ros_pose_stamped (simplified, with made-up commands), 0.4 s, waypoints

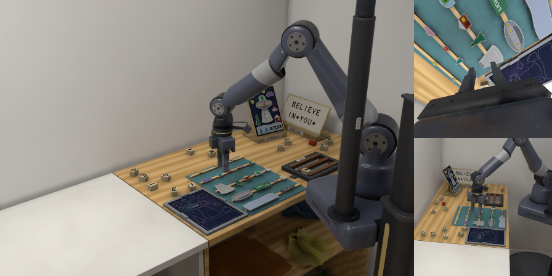R 344 399 85, -1 0 -100, -99 -11 1, 37. Base. Camera -1140 778 844, 90 -20 -39, -22 -98 -1
pose: {position: {x: 0.3439, y: 0.3988, z: 0.0853}, orientation: {x: 0.744, y: -0.668, z: -0.001, w: 0.003}}
gripper: {position: 0.0370}
base: {forward: 0.0000, left: 0.0000, turn_left: 0.000}

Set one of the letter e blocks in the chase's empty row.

pose: {position: {x: 0.3408, y: 0.5098, z: 0.0839}, orientation: {x: 0.703, y: -0.711, z: -0.001, w: 0.001}}
base: {forward: 0.0000, left: 0.0001, turn_left: 0.000}
